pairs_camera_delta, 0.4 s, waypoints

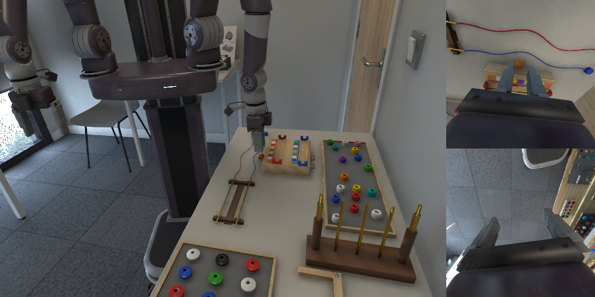R -509 -53 819, 8 87 49, 100 -5 -6, 94. L 121 -11 948, 14 87 47, 27 -49 83, 30. Base. Camera 519, -8 -87 -49

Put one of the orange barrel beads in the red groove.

R: position x=+0 y=+0 z=+0 | L: position x=+3 y=+33 z=+15 rotation rx=+0.2 ry=+4.9 rz=+3.1 | base forward=+0 left=+0 turn_left=+0.0
